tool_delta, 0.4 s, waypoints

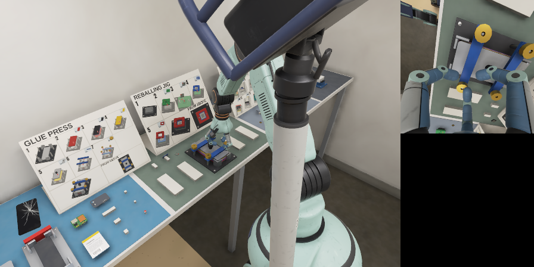R 82 762 942, 0 100 0, -53 0 85, 34, tips 0 -25 133, 22 13 133, -21 13 133. Base. Camera 839, -1 59 80, 100 1 0

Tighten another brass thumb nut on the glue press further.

R467507504500500393499t500500500i500500500m501500500
